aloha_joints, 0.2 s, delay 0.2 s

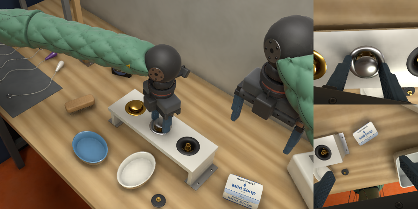R joints 102 38 -69 100 105 -115 67, 723 -150 286, 0 0 -100, 0 -100 0, 110. L joints 109 40 -98 109 -76 89 -127, 720 116 96, 0 0 -100, -26 -97 0, 47. Torso joints 475. Camera 268 -284 802, 51 47 -72, 69 -73 1
[1.898, 0.702, -1.716, 1.903, -1.325, 1.552, -2.222, 0.43, 1.773, 0.665, -1.205, 1.752, 1.830, -2.014, 1.173, 1.00, 0.475]

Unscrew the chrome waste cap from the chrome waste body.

[1.899, 0.703, -1.715, 1.903, -1.323, 1.553, -2.222, 0.26, 1.773, 0.665, -1.205, 1.752, 1.830, -2.014, 1.173, 1.00, 0.475]
